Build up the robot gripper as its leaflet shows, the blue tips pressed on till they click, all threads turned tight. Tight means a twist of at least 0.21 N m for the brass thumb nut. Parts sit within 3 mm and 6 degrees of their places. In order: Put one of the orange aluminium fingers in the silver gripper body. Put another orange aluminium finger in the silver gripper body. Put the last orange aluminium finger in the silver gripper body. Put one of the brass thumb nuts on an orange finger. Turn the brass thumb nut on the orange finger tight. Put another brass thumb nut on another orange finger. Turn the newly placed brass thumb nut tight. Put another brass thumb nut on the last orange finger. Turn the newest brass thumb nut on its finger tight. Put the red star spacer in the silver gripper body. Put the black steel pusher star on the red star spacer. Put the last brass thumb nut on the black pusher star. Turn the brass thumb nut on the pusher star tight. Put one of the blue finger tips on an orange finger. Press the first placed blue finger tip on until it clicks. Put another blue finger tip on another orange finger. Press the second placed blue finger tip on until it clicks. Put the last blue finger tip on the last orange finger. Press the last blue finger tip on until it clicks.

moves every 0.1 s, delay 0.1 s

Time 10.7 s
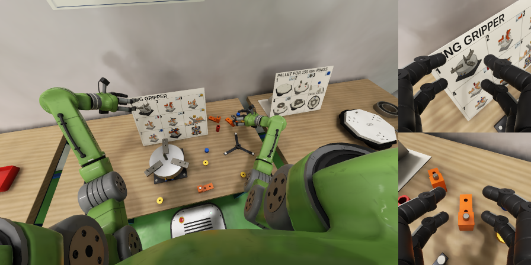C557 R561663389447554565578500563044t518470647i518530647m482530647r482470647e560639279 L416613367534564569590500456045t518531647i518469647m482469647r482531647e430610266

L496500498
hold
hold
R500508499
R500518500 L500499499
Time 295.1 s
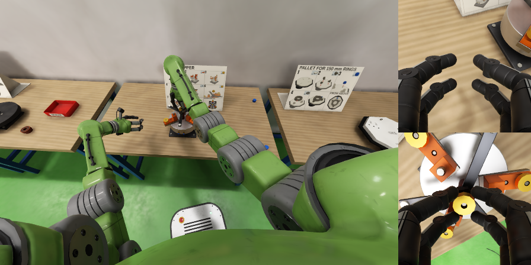C557 R474642385500600500580500440012t519487647i518515647m482515647r482486647e510599319 L413652367532564570591500458019t518518647i518482647m482482647r482518646e434602258

Rt500501500i500498500m500498500r500501500
Rr500501500
Ri500499500
R502499498500512500500t500500499
R502499498500534500500i500498499
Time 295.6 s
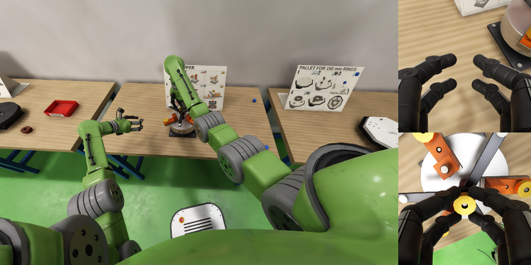C557 R474642385499600500584500445008t519488647i518513647m482512647r482488647e510599319 L413652367532564570591500458019t518518647i518482647m482482647r482518646e434602258

R501499498500549500500
R501499498500554500500r500501500
R501499499500555500500e499499501 Le499499502
R501499499500555500500t499501500
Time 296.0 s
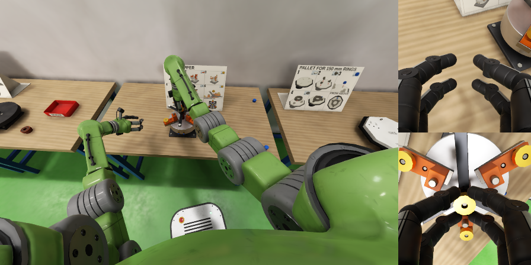C557 R474642385499600500535500406007t519488646i518511646m482512647r482489647e511598319 L413652367532564570591500458019t518518647i518482647m482482647r482518646e434602258

R501499498500555500500
R502500498500555500500
R501499498500554500500
R501499498499554500500t501500500
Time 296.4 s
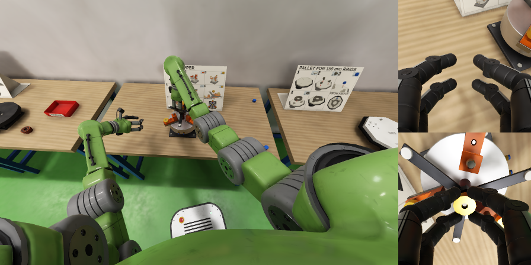C557 R474642385500600500455500411006t518488647i518511646m482512647r482489647e510599319 L413652367532564570591500458019t518518647i518482647m482482647r482518646e434602258

R501500498499555500500i500500501
R502500499500555500500
R502500498500555500500t500501500e500499500
R502499498500555500500
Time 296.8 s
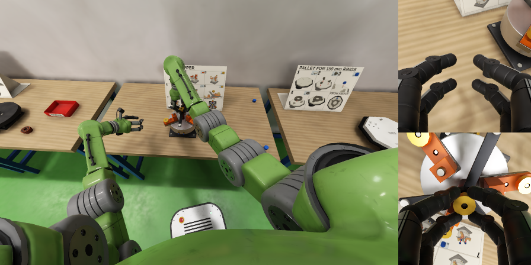C557 R474642385500600500404500472007t519488647i518511647m482512647r482489647e511597319 L413652367532564570591500458019t518518647i518482647m482482647r482518646e434602258

R501499499500554500500m500499500
R501499499500554500500
R502499498500555500500e501496499
R502499498500555500500i500500499
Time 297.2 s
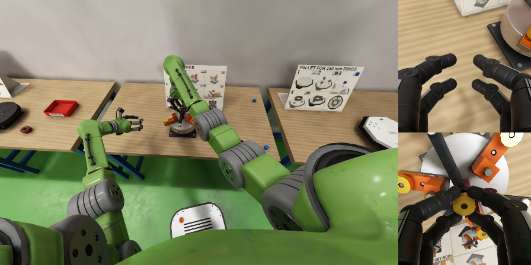C557 R474642385500600500414500550007t519488647i518511647m482512647r482489647e511594318 L413651367532564570591500458019t518518647i518482647m482482647r482518646e434602257

R501499499500554500500i500500499r500499500
R501499499501555500500m500499499
R501499498501555500500e501496498
R502499498500554501500r500500499
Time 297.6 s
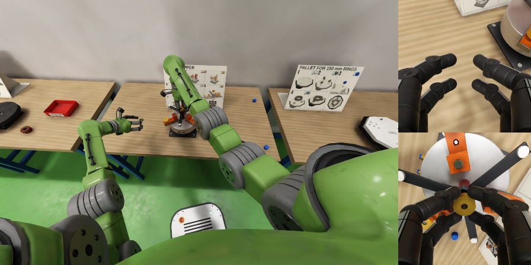C557 R474642385500600500478500598007t519488647i518511646m482512647r482488647e511592318 L413651367532564570591500458019t518518647i518482647m482482647r482518646e434602258

R502500498500555501500
R502499499500555500500e500492500
R501499499500555500500
R501499499500554500500r500500501
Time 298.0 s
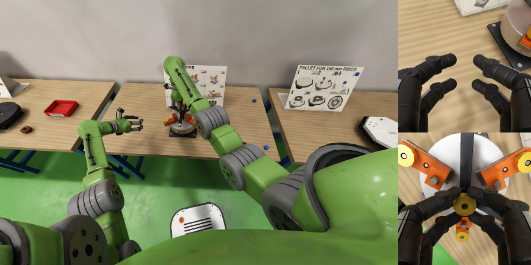C557 R474642385500600500548500588007t519488647i518512646m482512647r482488646e511590317 L413652367532564570591500458019t518518647i518482647m482482647r482518646e434602258

R502499498500555500500m500499500r500501501e500493500
R501499498500555500500
R501500498500542500500t499494499i500507500m500505500r500495500
R501499498500520500500t499493499i500508500m500506500r500493500
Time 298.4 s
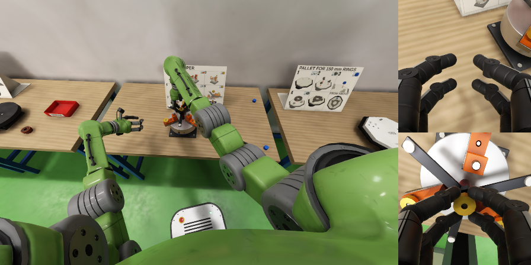C557 R474643385500600500599500515007t519488647i518512646m482512647r482488647e512587317 L413652367532564570591500458019t518518647i518482647m482482647r482518646e434602258

hold
R502499499t500498500i500502500r500498500
R502500499500496500500t501500501m500501500
R501499499500488500500i500499500
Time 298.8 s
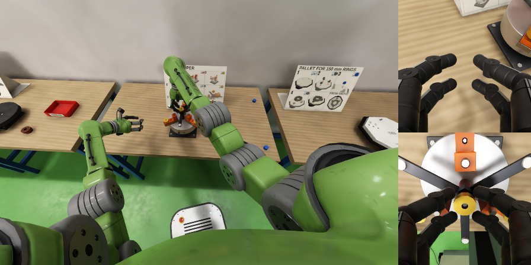C557 R474643385500600500600500497021t518482646i518519646m482518647r482482647e512585317 L413652367532564570591500458019t518518647i518482647m482482647r482518646e434602258

R501499499500474500500t500501500
R501499498501458500500
R501499498501448500500e500512501 Le499499502
R502499498500444500500 Le500503501
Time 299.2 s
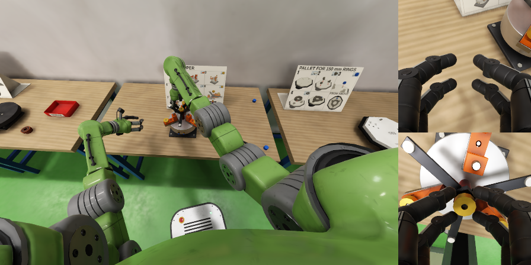C557 R474643385500600500597500525020t518482647i518518646m482518647r482482647e511587317 L413652367532564570591500458019t518518647i518482647m482482647r482518646e434602258

R502499499500444500500
R502500499500444500500
R501499499500444500500
R501499499500444500500
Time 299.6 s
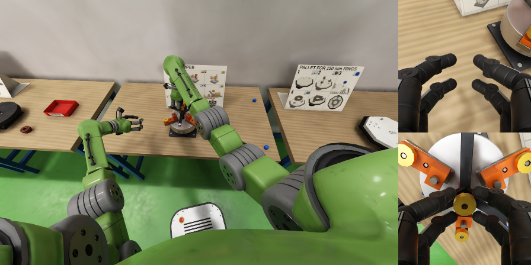C557 R474642385500600500537500593019t518483646i518518646m482518647r482482647e511591317 L413651367532564570591500458019t518518647i518482647m482482647r482518646e434602258

R501499499500445500500
R502499498500444500500
R502499498500444500500
R502500498500444500500
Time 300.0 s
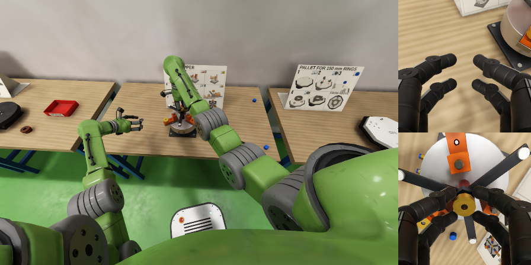C557 R474642385500600500456500590019t518483646i518518646m482518647r482482647e511593318 L413651367532564570591500458019t518518647i518482647m482482647r482518646e434602258

R501499499500444500500
R501499499500444500500e499505504 Le499499502
R501499499500444500500
R501499498500444500500
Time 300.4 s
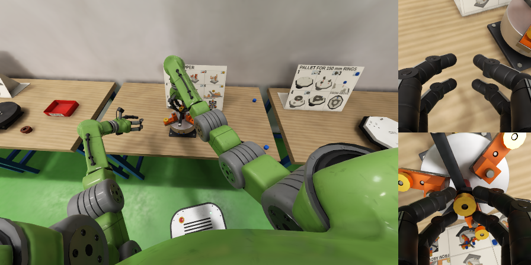C557 R474642385500600500407500538019t518483646i518518646m482518647r482482647e511596318 L413651367532564570591500458019t518518647i518482647m482482647r482518646e434602258

R502499498500444500500
R502499498500444500500
R501499499500445500500
R501499499500445500500
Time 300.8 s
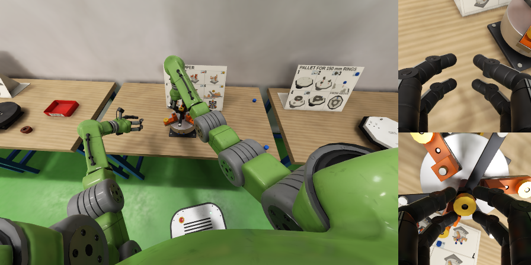C557 R474642385500600500415500447019t518483646i518518646m482518647r482482647e511598319 L413651367532564570591500458019t518518647i518482647m482482647r482518646e434602258

R501499498501444500500
R502499498501444500500
R501499498500444500500
R501499498500444500500
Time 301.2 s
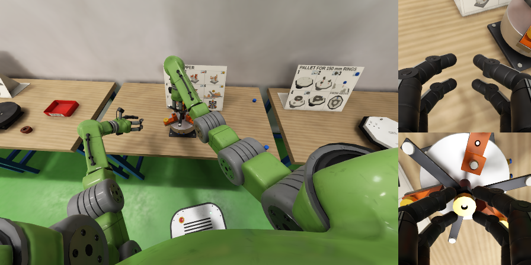C557 R474642385500600500482500402019t518483646i518518646m482518647r482482647e511599319 L413651367532564570591500458019t518518647i518482647m482482647r482518646e434602258

R501499499500444500500
R502499499500444500500
R502499498500453500500t500504500i500496500m500495500r500506500
R502499498500467501500
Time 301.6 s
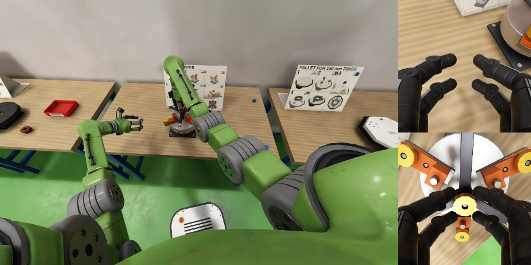C557 R474642385500600500561500421019t518483646i518518646m482518647r482482647e510599319 L413651367532564570591500458019t518518647i518482647m482482647r482518646e434602258

R501499498500481501500t500504500i500495500m500495500
R502499499501492500500t500502499i500496499m500496498r500505498
Rt500510496i500486494m500485494r500516493
Rt500513494i500481491m500481491r500520490
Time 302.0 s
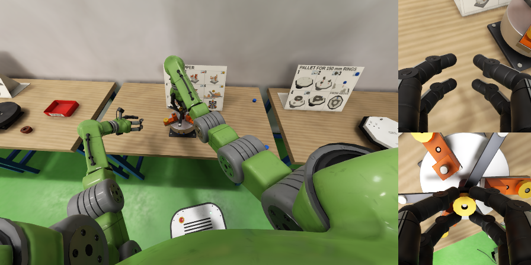C557 R474642385500600500584500445010t518487646i518513646m482512646r482488647e510599319 L413651367532564570591500458019t518518647i518482647m482482647r482518646e434602258

Rt500509497i500487495m500486495r500515494
Rt500508497i500488495m500487495r500514494
R501498498500504500500t500505498i500491496m500490496r500511495
R501498498500523500500t500504498i500493497m500492496r500509496
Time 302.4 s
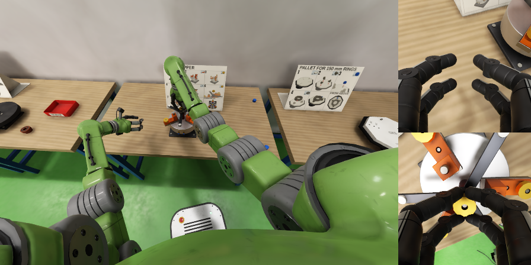C557 R474643385500600500584500445001t519492645i518508645m482508645r482493645e511600319 L413651367532564570591500458019t518518647i518482647m482482647r482518646e434602258

R501498499500543500500t499502499i500496498m500495497r500506497
R502498499500553500500t499501500i500497499m500496498r500505498
R502498498500555500500
R502498498500555501500t500502499m500494498e500500501 Le499499502
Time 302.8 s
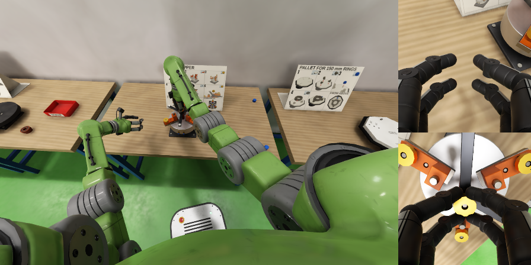C557 R474643385500600500545500410002t519491645i518509645m482509645r482492645e510599319 L413651367532564570591500458019t518518647i518482647m482482647r482518646e434602258

R502499498500555501500t500504498i500495498m500493497r500507497
R502498498500555500500t500503499i500496499m500494498r500506498
R501498498500555500500m500495498
R501498498500555500500
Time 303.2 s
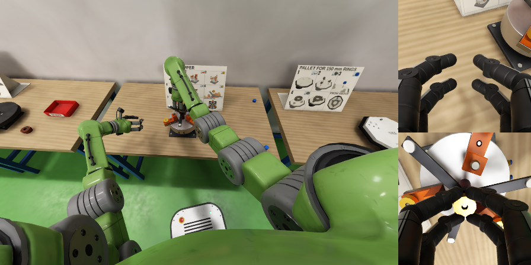C557 R474643385500600500465500406002t519491645i518509645m482509645r482492646e511599319 L413652366532564570591500458019t518518647i518482647m482482647r482518646e434602257

R502498498500554500500t499502499i500498499r500504498
R502499498500554500500t499501500i500499500m500497500r500503499e500497502
R501499498500555501500t499500500i501500500m500498500r500502499
R501498498500555501500i500501500m500499499r500501499
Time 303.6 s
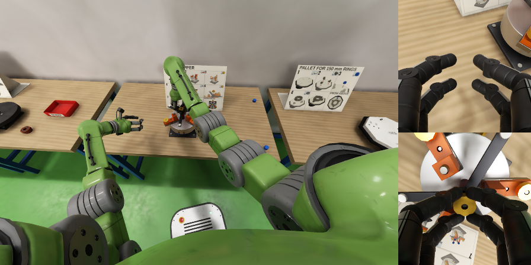C557 R474643385500600500412500452003t519490646i518509645m482509645r482492646e511598318 L413652366532564570591500458019t518518647i518482647m482482647r482518646e434602257

R502499498499555500500m500499499e500495502 Le499499502
R502499498499555500500t500499500i500502501r500501500
R501499498500554500500t500499500i500501500
R501499498500554500500t500501500i500498500m500497499r500502500
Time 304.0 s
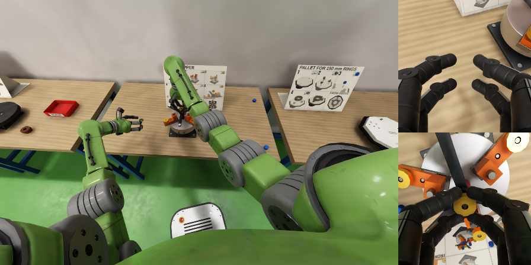C557 R474643385500600499405500532004t518490646i518510646m482510646r482492646e511596318 L413651366532564570591500458019t518518647i518482647m482482647r482518646e434602257

R501499498500555500500t500503499i500497499m500496499r500503499
R501499498500555500500t500504499i500496498m500495498r500504498
R501499498500555500500t500503499i501497499e500495499
R501498498501555500500t500501499i501498499m501497499r501502499
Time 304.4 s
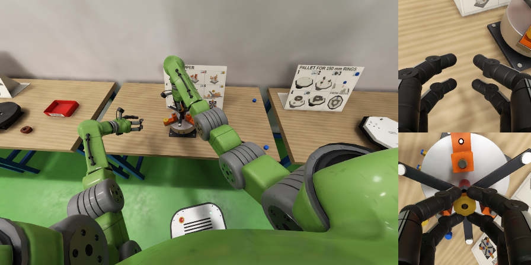C557 R474642385500600500459500591005t518489646i518510646m482510646r482492646e511593318 L413651367532564570591500458019t518518647i518482647m482482647r482518646e434602257

R501498499500555500500t500501500i501499500m501498500r501501500
R501498499500555500500i501500500r501500500e500492500
R501498499500554500500t500501500
R501499498500554500500t500501500m501499500
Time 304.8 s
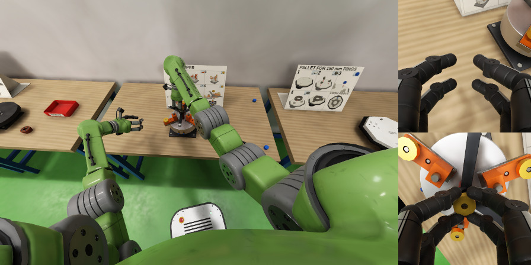C557 R474642385500600500548500588005t519489646i518511646m482510646r482491646e511590318 L413651367532564570591500458019t518518647i518482647m482482647r482518646e434602258

R501499499501555500500
R501499499501555500500e500492500
R501499498500551500500t499500500
R502499499500532500500t500500499m500499500r501500500
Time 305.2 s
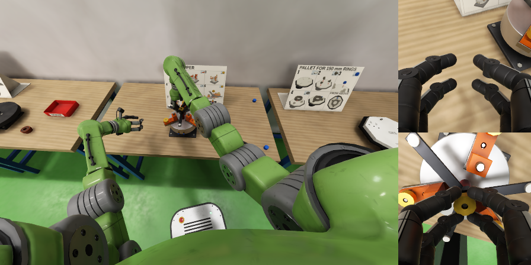C557 R474643385500600500597500526005t519489647i518511646m482510647r482491646e511587317 L413652367532564570591500458019t518518647i518482647m482482647r482518646e434602258

R502499499500512500500t500499500i500501500m500501500
Rt500499500i500502500r500498500
Rt500498500i500503500m500502500r500497500
Rt500497500i500503500m500503500r500497500
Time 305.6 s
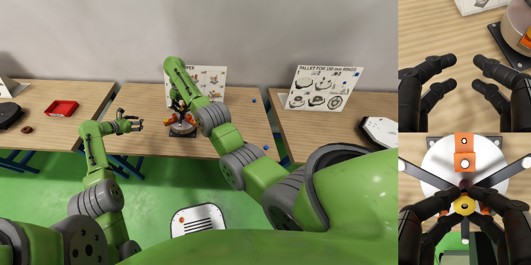C557 R474643385500600500600500497007t519488646i518512646m482511647r482491646e512585317 L413652367532564570591500458019t518518647i518482647m482482647r482518646e434602258

Rt500494500i500506500m500506500r500493500
Rt500496500r500492500
Ri500502500r500493500
Rr500498500
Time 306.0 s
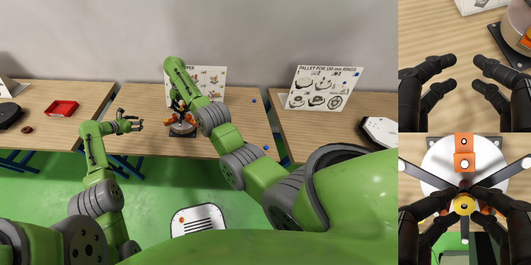C557 R474643385500600500600500497016t519484646i518516646m482515647r482486646e512585317 L413652367532564570591500458019t518518647i518482647m482482647r482518646e434602258

R501499498500498500500
R501499498500492500500
R501499498500482500500
R501499499500466501500e500509502 Le499499502
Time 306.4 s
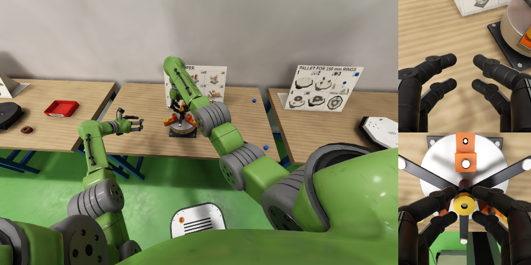C557 R474643385500600500600500502018t519483646i518517646m482517647r482482646e511586317 L413652367532564570591500458019t518518647i518482647m482482647r482518646e434602258

R501499499500452501500
R502500499500445500500
R502499498500444500500
R501499498500444500500
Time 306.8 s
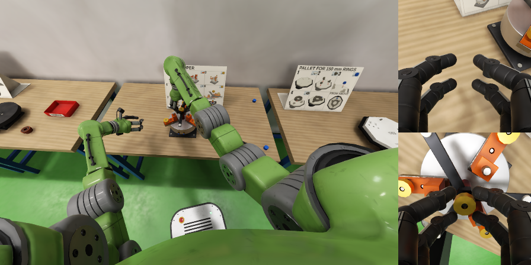C557 R474643385500600500579500562018t519483646i518517646m482517647r482482646e511589318 L413652367532564570591500458019t518518647i518482647m482482647r482518646e434602258

R501499498501444500500e499510502 Le499500503
R501499499500445500500 Le500504501
R502500499500444500500
R502499499500444501500
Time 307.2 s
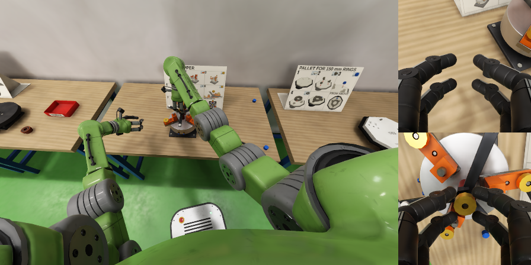C557 R474643385500600500507500600018t519483646i518517646m482517647r482482646e511593318 L413652367532564570591500458019t518518647i518482647m482482647r482518646e434602258

R502499498500444500500
R501499498500445500500
R501499498500444500500
R501499499500444500500
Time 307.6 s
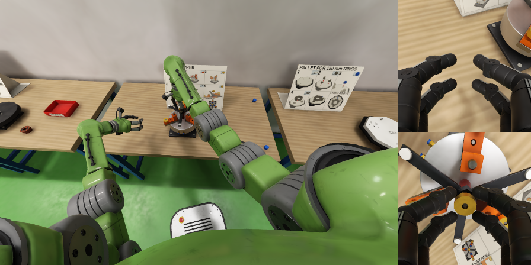C557 R474642385500600500438500579018t519483646i518517646m482517647r482482646e511595318 L413651367532564570591500458019t518518647i518482647m482482647r482518646e434602257

R501499499500444500500
R502499499500444500500
R502499499500445500500
R501499498500445500500
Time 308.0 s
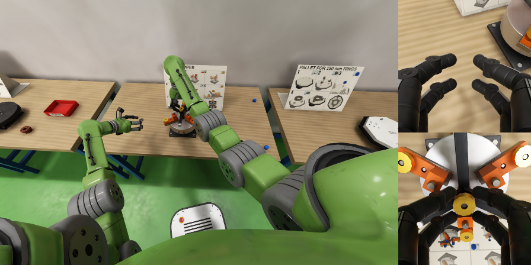C557 R474642385500600500400500496018t519483646i518517646m482517647r482482646e511596319 L413651367532564570591500458019t518518647i518482647m482482647r482518646e434602258

R501499498500444500500
R501499498500444500500
R502499498500444500500
R502499498500444500500
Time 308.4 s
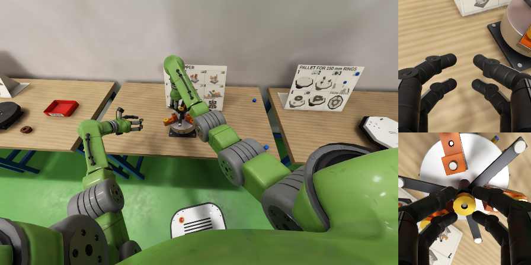C557 R474642385500600500435500424018t519483646i518517646m482517647r482482646e510597319 L413651367532564570591500458019t518518647i518482647m482482647r482518646e434602258

R501499499500444501500
R501499499500444501500
R502499498501444500500
R501499498501445500500
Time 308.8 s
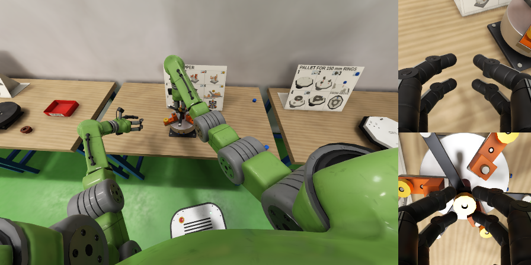C557 R474642385500600499503499400018t519483646i518517646m482517647r482482646e510598319 L413651367532564570591500458019t518518647i518482647m482482647r482518646e434602258

R501500498500447500500t500502500i500498500m500497499r500502500
R501498499500459500500t500504500i500496500m500495499r500504500
R502499498500474500500t500504500m500495500r500504500
R502499499500487501500t500504500i500496500r500505500
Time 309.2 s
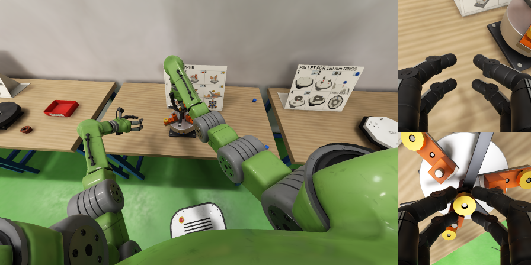C557 R474642385500600500577500436015t519485646i518516646m482515646r482484646e510599319 L413651367532564570591500458019t518518647i518482647m482482647r482518646e434602258

Rt500503499i500495499m500495499r500505499
Rt500511496i500485494m500485494r500516494
Rt500516492i500477488m500477488r500523488
R501498498501504500500t500508496i500488494m500486493r500513494
